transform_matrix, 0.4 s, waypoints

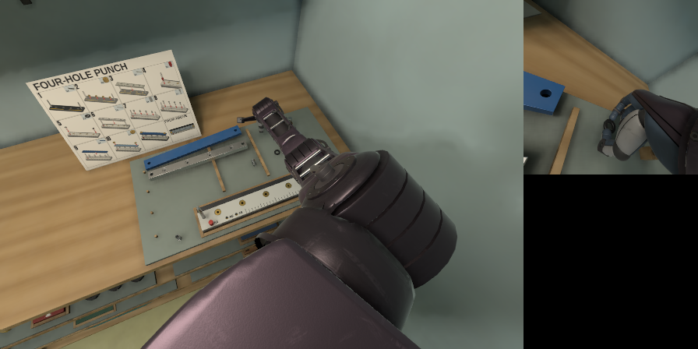R 496 -500 34, 0 0 -100, 67 -75 0, 9, tips 15 23 91, 15 53 92, 5 37 55, -8 34 49, -18 35 44. Base. Head -48 60. Camera 95 -53 718, 33 -37 -87, -75 -67 0
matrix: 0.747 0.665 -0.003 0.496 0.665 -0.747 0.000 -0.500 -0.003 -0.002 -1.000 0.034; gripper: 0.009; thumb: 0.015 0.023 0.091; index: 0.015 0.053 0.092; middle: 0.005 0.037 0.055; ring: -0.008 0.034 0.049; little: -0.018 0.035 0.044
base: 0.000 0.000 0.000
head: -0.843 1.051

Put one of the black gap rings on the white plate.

matrix: 0.749 0.662 -0.004 0.486 0.662 -0.749 0.001 -0.496 -0.002 -0.004 -1.000 0.040; gripper: 0.000; thumb: 0.014 0.027 0.089; index: 0.016 0.048 0.090; middle: 0.005 0.037 0.054; ring: -0.008 0.035 0.048
head: -0.841 1.050
